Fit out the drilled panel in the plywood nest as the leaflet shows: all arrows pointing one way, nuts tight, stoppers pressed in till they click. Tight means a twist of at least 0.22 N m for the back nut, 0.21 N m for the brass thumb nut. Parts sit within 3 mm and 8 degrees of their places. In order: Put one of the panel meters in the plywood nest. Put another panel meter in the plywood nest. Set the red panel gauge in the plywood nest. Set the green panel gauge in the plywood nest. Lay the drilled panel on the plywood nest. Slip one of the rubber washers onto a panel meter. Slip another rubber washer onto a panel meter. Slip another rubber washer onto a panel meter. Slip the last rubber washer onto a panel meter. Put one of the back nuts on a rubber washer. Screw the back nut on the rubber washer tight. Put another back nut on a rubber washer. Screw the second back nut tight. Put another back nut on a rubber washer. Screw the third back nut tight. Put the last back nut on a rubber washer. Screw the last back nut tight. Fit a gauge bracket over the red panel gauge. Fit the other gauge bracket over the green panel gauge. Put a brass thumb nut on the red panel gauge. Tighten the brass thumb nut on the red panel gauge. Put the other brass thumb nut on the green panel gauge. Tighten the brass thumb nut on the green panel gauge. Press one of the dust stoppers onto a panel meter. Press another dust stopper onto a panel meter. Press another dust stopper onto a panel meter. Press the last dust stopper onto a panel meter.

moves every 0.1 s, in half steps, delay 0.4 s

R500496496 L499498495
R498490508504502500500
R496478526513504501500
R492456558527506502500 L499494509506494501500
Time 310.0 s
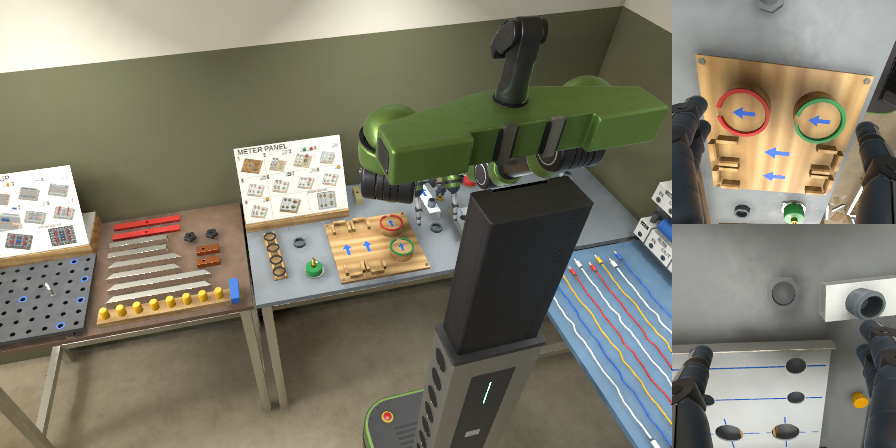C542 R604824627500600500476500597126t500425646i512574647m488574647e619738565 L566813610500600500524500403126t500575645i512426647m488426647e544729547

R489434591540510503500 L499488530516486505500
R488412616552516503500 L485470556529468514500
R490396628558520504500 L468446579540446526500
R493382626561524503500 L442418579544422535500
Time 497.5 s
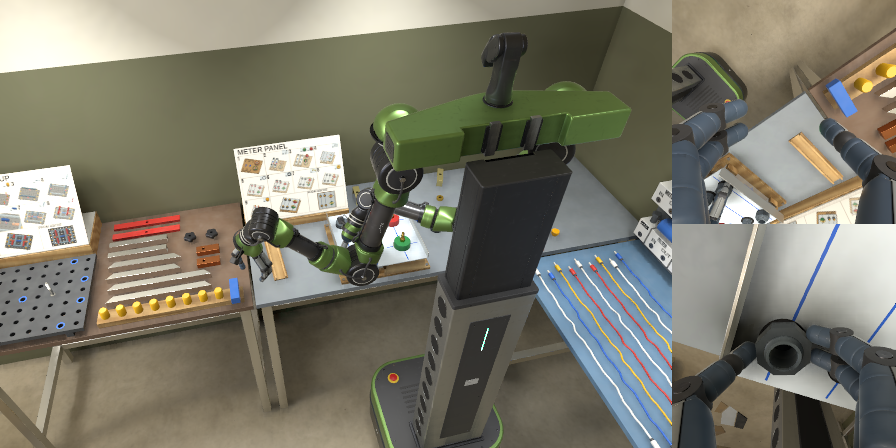C542 R510835574501600501576499564045t500468645i512529646m488531646e605780556 L432790515500600500413500550064t500541645i512460646m488460646e515787516

hold
R501492498t500499500
R501484498i500501501m500501501
R502476497500484500500
R503474495499456502500
R505478499499428502500
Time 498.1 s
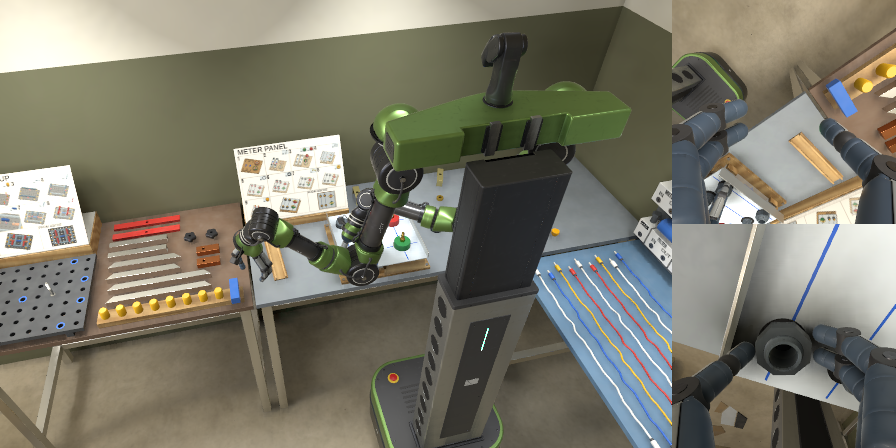C542 R511835574501600501576499564051t500465645i512534646m488534646e605780556 L432790515500600500413500550064t500541645i512460646m488460646e515787516

R508488510497410501500
R502500520498418499500
R488506525498444499500
R478508529
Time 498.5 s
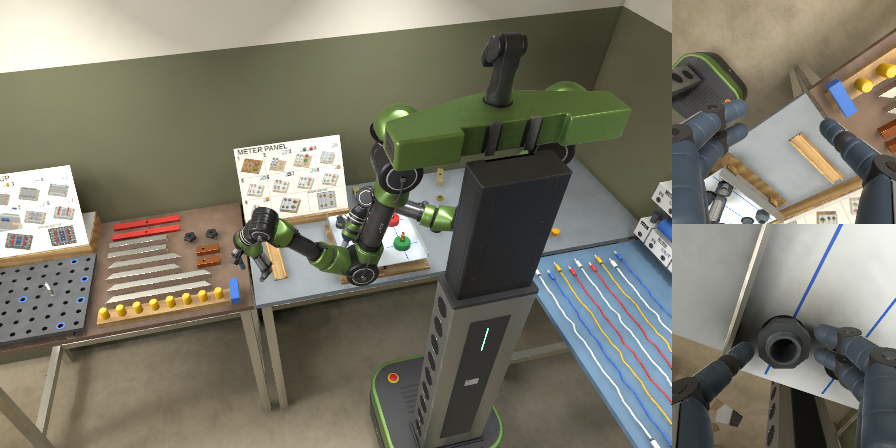C542 R511833574501600501571499570053t500464645i512535647m488535647e604779557 L432790514500600500413500550064t500541645i512460646m488460646e515787516

R477506535
R486504543
R498502547
R512502547t500502501
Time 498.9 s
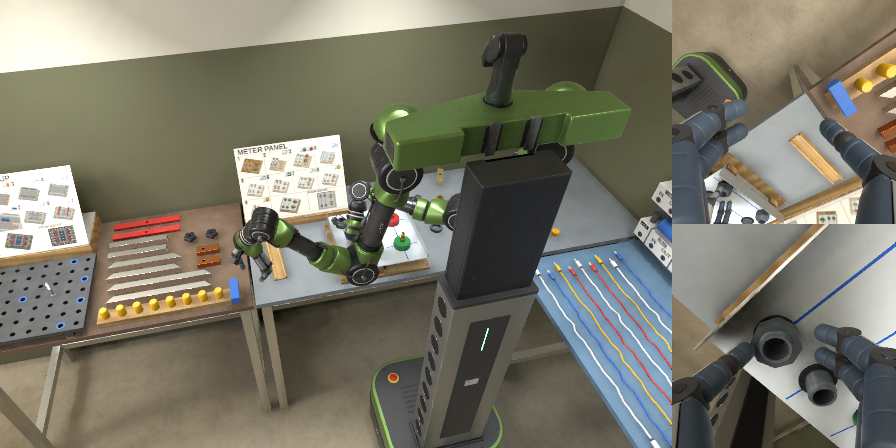C542 R510832576500600501535499594053t500464645i512535647m488535647e598775561 L432790515500600500413500550064t500541645i512460646m488460646e515787516

R529502542
R542502531t500505500
R554504518t500506500
R560504500
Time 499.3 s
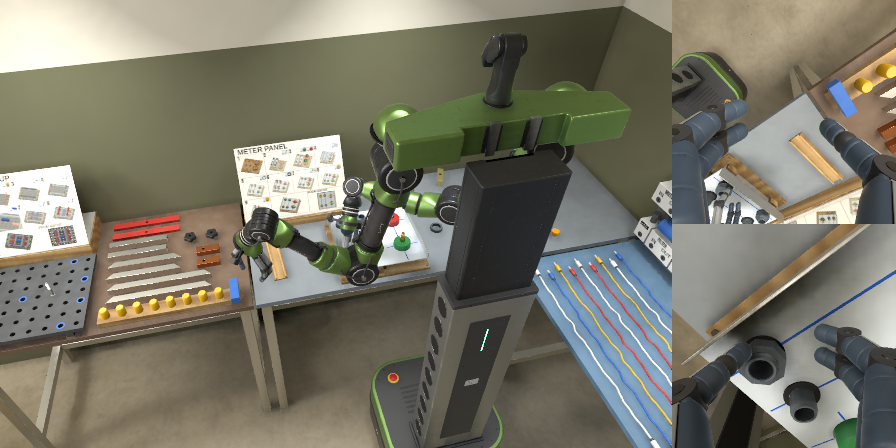C542 R507832582500600500531500595056t500461645i512535647m488535647e592770565 L432790514500600500413500550064t500541645i512460646m488460646e515787516

R557502485
R547502472t500497500
R537502461t500496500
R523504453t500495500
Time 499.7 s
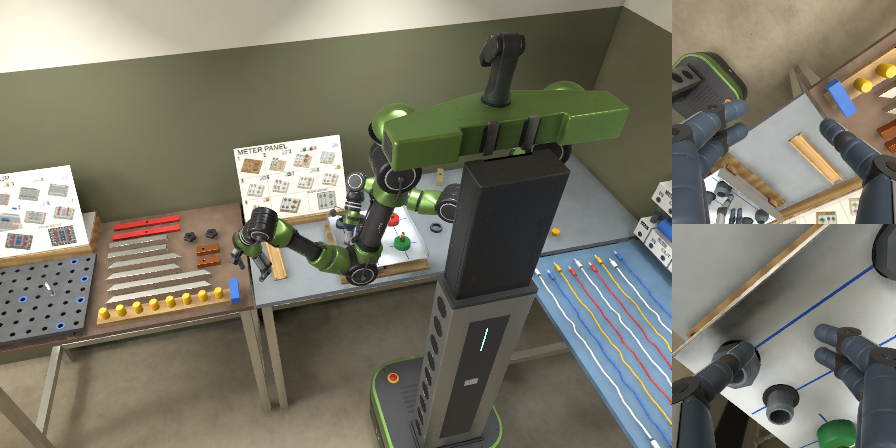C542 R511832589500600500532500595051t500466646i512535647m488535647e595772567 L431790515500600500413500550064t500541645i512460646m488460646e515787516

R511504449t500492501
R496502447t500489502
R481502449t500487502
R463502460t500486502
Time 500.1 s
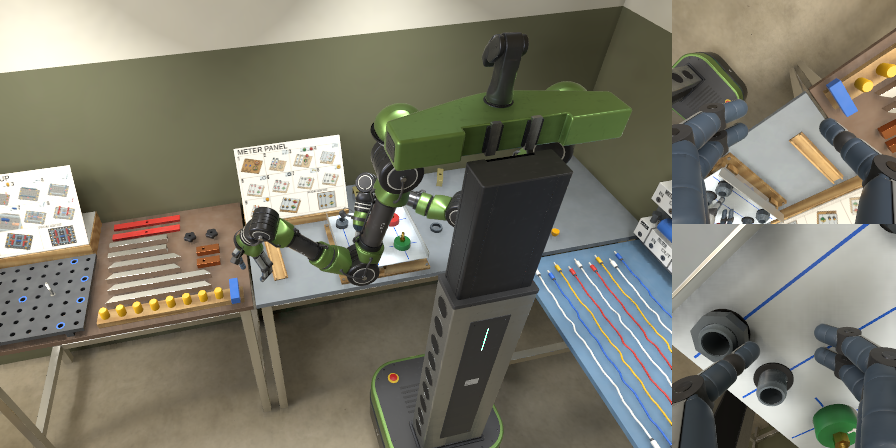C542 R519833586500600500531500595047t500470645i512535647m488535647e602776564 L432790514500600500413500550064t500541645i512460646m488460646e515787516

R451502473t500489501
R451502490t500494500
R454502503t500498500
R461498519t500502500
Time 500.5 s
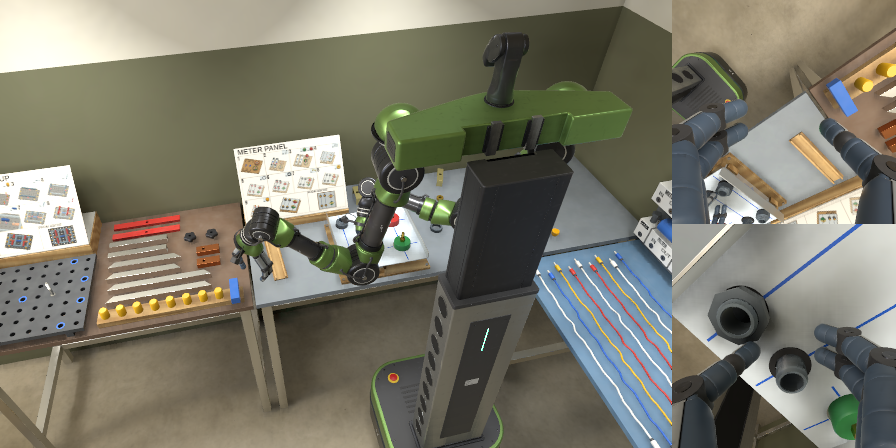C542 R520833579500600500531500595050t500467645i512535647m488535647e604778561 L432790515500600500413500550064t500541645i512460646m488460646e515787516

R469498528t500505500
R480496537t500506500
R493498544t500507500
R507498548t500509499
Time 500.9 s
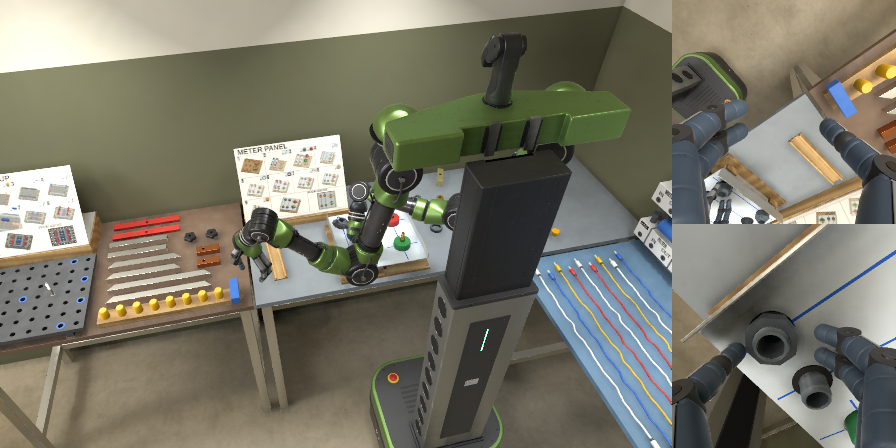C542 R512833576501600500531499595061t500457646i512535647m488535647e598775561 L431790514500600500413500550064t500541645i512460646m488460646e514787516

R522500545t500509499
R536502537t500509499
R548502526t500508499
R557502510
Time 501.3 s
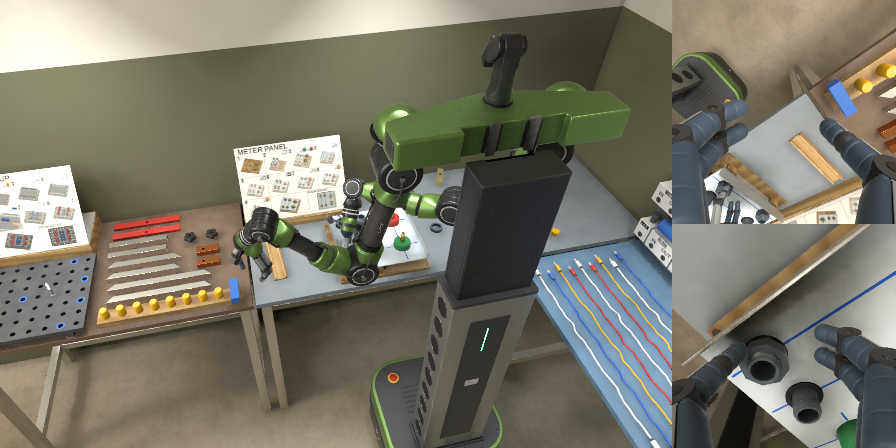C542 R507833581500600500531500595060t500458646i512535647m488535647e592771565 L432790514500600500413500550064t500541645i512460646m488460646e515787516

R557502494t500501500
R549500480t500498501
R540500468t500496501
R529500459t500495501
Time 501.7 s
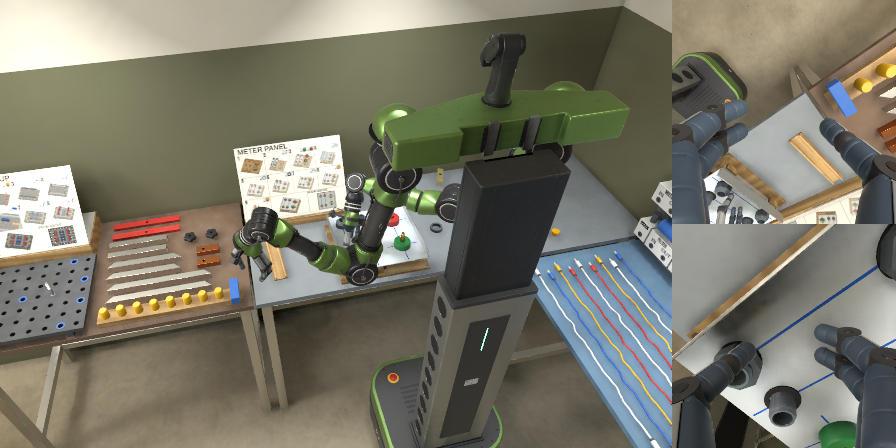C542 R510833588500600500532500595050t500468645i512535647m488535647e594771567 L431790515500600500413500550064t500541645i512460646m488460646e515787516

R517502452t500493501
R501502447t500490501
R486502448t500488501
R470502457t500487502
